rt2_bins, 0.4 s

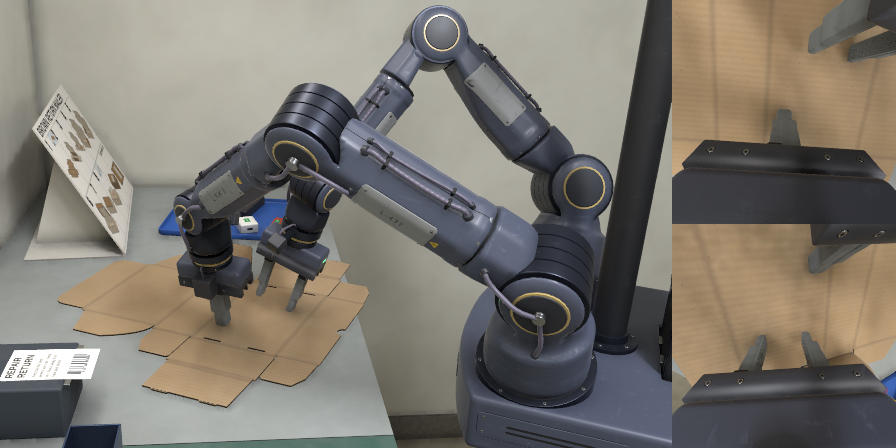R 515 -12 25, 31 0 -95, 95 0 31, 50. L 571 81 17, 1 -26 -97, -100 0 -1, 0. Base. Camera 19 1105 632, 31 -88 -36, -94 -34 4

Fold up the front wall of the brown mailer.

0 66 96 151 129 119 128 139 128 128 126 128 128 128 255 128 128 128
